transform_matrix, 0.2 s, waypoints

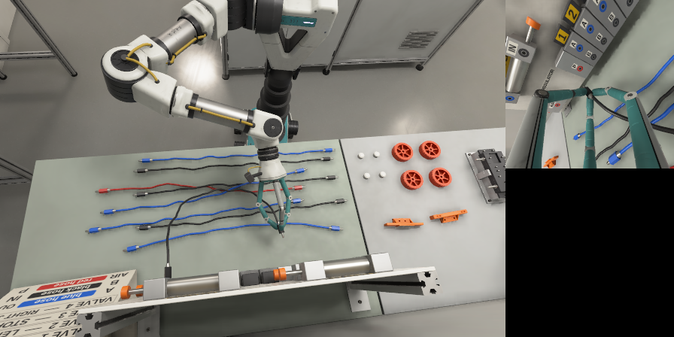R 644 -4 97, 83 25 -50, -48 -14 -87, 8, tips 0 -13 196, 8 6 198, -7 5 198. Base. Camera 797 -125 904, -38 3 -93, -6 100 6
matrix: 0.288 -0.481 0.828 0.644 -0.958 -0.143 0.250 -0.004 -0.002 -0.865 -0.502 0.097; gripper: 0.008; thumb: 0.000 -0.013 0.196; index: 0.008 0.006 0.198; middle: -0.007 0.005 0.198
base: 0.000 0.000 0.000

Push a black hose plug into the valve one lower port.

matrix: 0.140 -0.421 0.896 0.684 -0.990 -0.059 0.127 -0.047 -0.001 -0.905 -0.425 0.077; gripper: 0.039; thumb: 0.000 0.008 0.189; index: -0.030 -0.012 0.176; middle: 0.031 -0.013 0.176
